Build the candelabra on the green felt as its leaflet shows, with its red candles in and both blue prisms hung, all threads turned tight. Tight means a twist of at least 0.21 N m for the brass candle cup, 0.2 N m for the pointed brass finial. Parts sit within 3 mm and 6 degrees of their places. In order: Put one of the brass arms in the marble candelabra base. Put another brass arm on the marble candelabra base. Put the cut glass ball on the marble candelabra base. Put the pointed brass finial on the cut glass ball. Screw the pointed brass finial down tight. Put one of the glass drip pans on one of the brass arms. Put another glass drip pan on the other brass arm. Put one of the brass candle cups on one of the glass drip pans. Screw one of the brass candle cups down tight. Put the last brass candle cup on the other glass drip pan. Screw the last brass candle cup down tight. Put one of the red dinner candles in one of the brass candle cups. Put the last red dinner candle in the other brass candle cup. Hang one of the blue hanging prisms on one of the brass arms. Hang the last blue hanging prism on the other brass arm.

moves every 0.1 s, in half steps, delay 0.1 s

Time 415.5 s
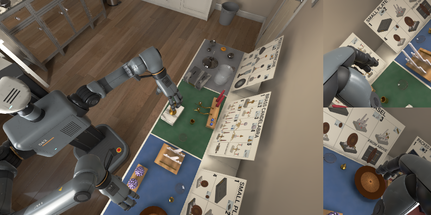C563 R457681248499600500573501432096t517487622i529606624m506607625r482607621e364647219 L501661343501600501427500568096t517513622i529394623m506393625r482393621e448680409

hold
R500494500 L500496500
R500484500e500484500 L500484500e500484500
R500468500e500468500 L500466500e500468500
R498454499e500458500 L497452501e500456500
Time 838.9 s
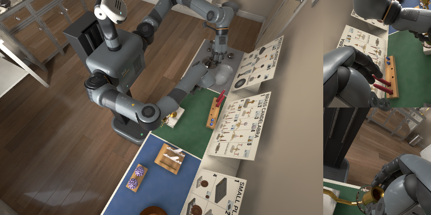C563 R529702383498600497437501578026t517525624i525568625m506567625r487541566e482642312 L573667417505600502494498600039t517481624i526426625m506425625r487460566e511626503

R498500499499572497500t501502499i500498499m500498499e460474450
R498500499499590497500t502507498i500497499m500496498r500500499
R498500499500598496500t502512497i500495498m500495497r500500497e444442452
R498500499500596496500t502513497
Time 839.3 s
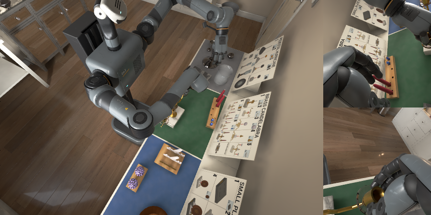C563 R529702383498600496483503599023t516526624i525566625m506565625r487541566e475637302 L573667417505600502494498600039t517481624i526426625m506425625r487460566e511625503

R498500499500580496500m500494498r500500497e462420492
R497500501502564496500r500500497e472412514
R500498500501558498500i500494499
R500498500499556497500r500500497e485446520
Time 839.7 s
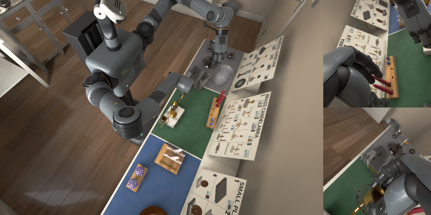C563 R529702383498600497543504590021t516527623i525566625m506565625r487541562e466620300 L572667417505600502494498600039t517481624i526426625m506425625r487460566e511625503

R497500501499558497500e492502492
R497500503501560498500r500501497e500552470
R500500500502564496500e507564473
R500500500500578496500
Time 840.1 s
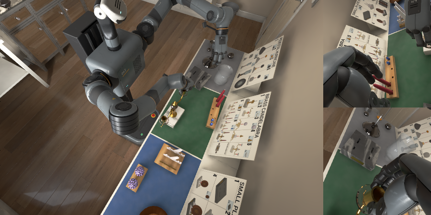C563 R529702384497600497577504564021t516527623i525565625m506565625r487541559e465619299 L572667417505600502494498600039t517481624i526426625m506425625r487460566e511625503

R499500502497592497500t503511497r500501498
R501500503497600497500e551508544
R502500501499602497500e557494566
R502498501499602497500
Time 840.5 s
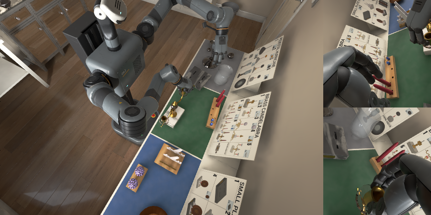C563 R529702384498600498600502504021t516527623i525565625m506565625r486542557e472625303 L572667417505600502494498600039t517481624i526426625m506425625r487460566e511625503

R501498503497600497500e555494585
R501500503496600498500e549494588
R499500502496600498500
R499498502496600498500e531486590
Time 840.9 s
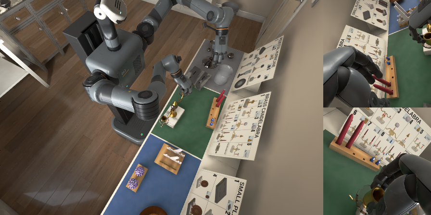C563 R529702384498600499575500434021t516527623i525565625m506565625r486542556e483624319 L572667417505600502494498600039t517481624i526426625m506425625r487460566e511625503

R500500500498594499500e515452598
R497498501498560499500e503458569
hold
R498500499499504502500
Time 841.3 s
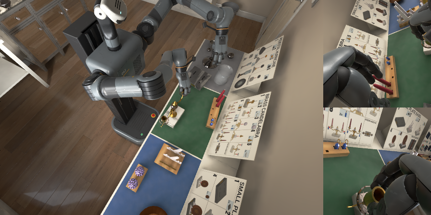C563 R530702384499600498523498403021t515527623i525564625m506566625r486542556e486618336 L573667417505600502494498600039t517481624i526426625m506425625r487460566e511625503

hold
hold
R496500500499482502500t503508498i500497499m500496498
R497500501501460503500t501502500i500499500m500499500
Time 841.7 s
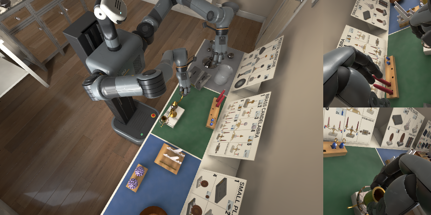C563 R530702384499600497522498402021t516527623i525564625m506566625r486542556e486618337 L573667417505600502494498600039t517481624i526426625m506425625r487460566e511625503

R498500499501430503500t499499500i500501500m500501500
R498500499501404503500t499498500i500501500m500501500e470476439
R498500499503392503500t499498500i500502500m500502500
R497498501503390503500t499498500i500502500m500503500e452488414
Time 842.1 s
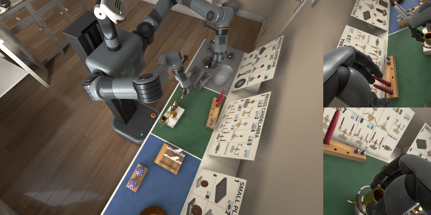C563 R529702384498600497566499425025t516525623i525566625m506567625r486542556e483615328 L572667417505600502494498600039t517481624i526426625m506425625r487460566e511625503

R498500499503390503500t499497500i500503500m500503500
R498500499503390503500t500499500i500503500m500503500r500499503e443506415
R498500499503390503500r500498506
R498498499501392503500t501500500r500498508e452496449
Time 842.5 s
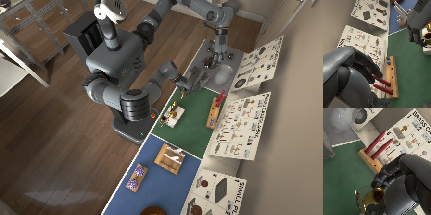C563 R529702384498600497600502498030t515523623i526569625m506570625r487542557e472614310 L572667417505600502494498600039t517481624i526426625m506425625r487460566e511625503

R499500497501414503500t501500500m500500499
R501498498504440502500r500500504e482470506
R503500499503450503500
R503498499501452503500r500500502
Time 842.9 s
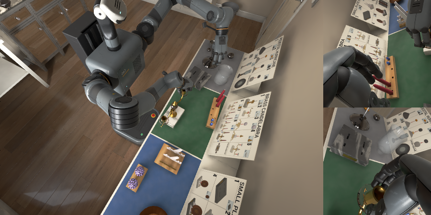C563 R528702384498600497581503559031t516523623i526570625m506571624r487540565e465611304 L572667417505600502494498600039t517481624i526426625m506425625r487460566e511625503

R503498499500454500500e501478522
R503498499500456500500e507528483
R500502500501456503500e513572455
R499502497501454503500e513590449
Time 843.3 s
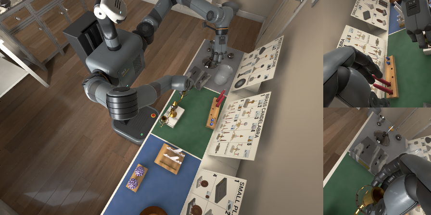C563 R529702384499600497556503583031t517523623i526570625m506571624r487540567e465607307 L572667418505600502494498600039t517481624i526426625m506425625r487460566e511625503

R499500497499454502500e515592461
R498498499499464502500
hold
R500500500500496500500
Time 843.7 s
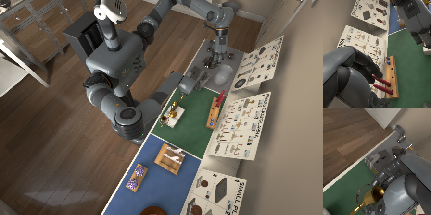C563 R529702383498600497527503596031t517523623i526570625m506571624r487540567e468625299 L573667417505600502494498600039t517481624i526426625m506425625r487460566e511626503

R500500500
hold
R500500500500504500500t500505500i499494499m500496500
R500500500500510500500
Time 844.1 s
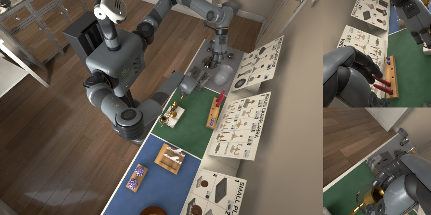C563 R529702383498600497526503597031t517523623i526570625m506571624r487540567e468626299 L572667417505600502494498600039t517481624i526426625m506425625r487460566e511625503

R500500500500522500500i499494500m500496500
R500500500499540497500t500499500i500501500m500496500
R500500500499552497500m500496500
R497500501499556497500m500498500e487460510
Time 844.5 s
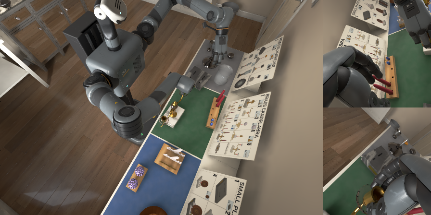C563 R529702383498600497542504591024t516525624i525566625m506566624r487540567e466620300 L572667417505600502494498600039t517481624i526426625m506425625r487460566e511625503

R497500501501556498500t501506499i500496499e493512486
R497502501501560498500t501510498i499493499m500497498r500500497e499552471
R499500497499576497500t501513497i499492499m500495498
R500500500500590496500r500500497
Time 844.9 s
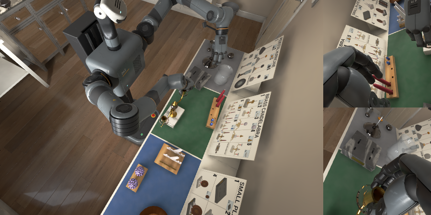C563 R529702384498600497576504565023t516526623i525565624m506566625r487540566e465620299 L572667417505600502494498600039t517481624i526426625m506425625r487460566e510625503

R501500503500596496500t502509498m500492497r500500497
R500502500499592497500t503509498r500500497
R499502497499558497500i500497499r500500497e532498533
R498502495498522499500m500491497r500500497
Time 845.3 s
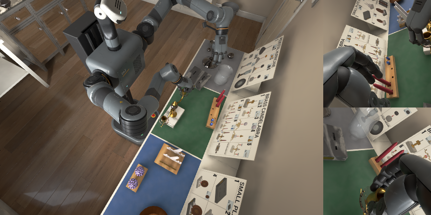C563 R529701385498600498600502503019t516529623i525561624m506569625r487540562e472625303 L573667418505600502494498600039t517481624i526426625m506425625r487460566e510626503

Rm500490497
Rr500501497
hold
R498500499500500500500
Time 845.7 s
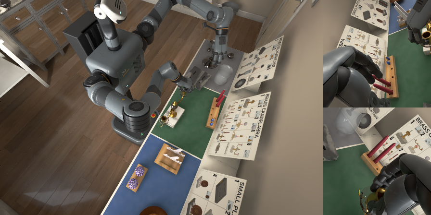C563 R529701385499600498600501494018t516530623i525561624m506569625r487541559e474624305 L572667417505600502494498600039t517481624i526426625m506425625r487460566e510625503

Rr500501499
R499500497m500489496r500502499
hold
hold
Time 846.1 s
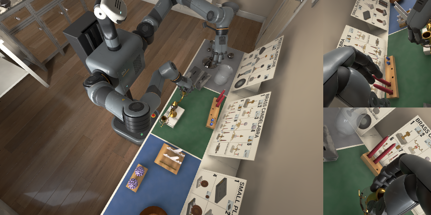C563 R530701385500600498600500494018t517530623i525560624m506568625r487542557e473624305 L573667417505600502494498600039t517481624i526426625m506425625r487460566e511625503

hold
R498500499500500500500
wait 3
R497502497499496502500t500506499i500501500m500491497
R496504494498488504500t500503500i500501500m500496499
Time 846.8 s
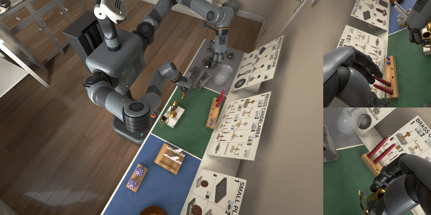C563 R530701385500600498600500495018t517529623i525560624m506568625r486543556e474625305 L573667417505600502494498600039t517481624i526426625m506425625r487460566e511625503

R496502494498476504500t500499500m500501500
R496502494499464502500m500501500
R496502494501446503500t500498500i500501500m500501500e471498472
R498502495501432503500t500497500i500502500m500502500
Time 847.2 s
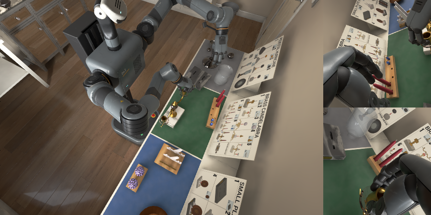C563 R529702384498600497599502512021t517528623i525562624m506570625r486543556e471625302 L573667418505600502494498600039t517481624i526426625m506425625r487460566e510625503

R500500496501424503500t500496500i500503500m500504500
R501500498501428503500m500503500
R500498500502456501500m500501500e490478502
R500498500503484499500m500499500
